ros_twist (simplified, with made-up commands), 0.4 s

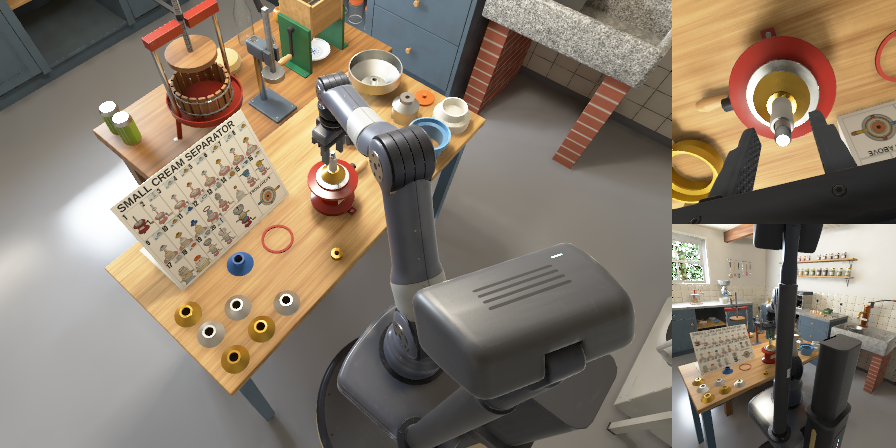R 526 -246 212, 1 1 -100, 1 100 1, 46. Base. Camera 17 348 1155, 33 -39 -86, -76 -65 1

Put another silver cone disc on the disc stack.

twist: {linear: {x: -0.050, y: 0.128, z: 0.065}, angular: {x: 0.00, y: 0.00, z: 0.00}}
gripper: {position: 0.054}
cmd_vel: {linear: {x: 0.000, y: 0.000}, angular: {z: 0.000}}
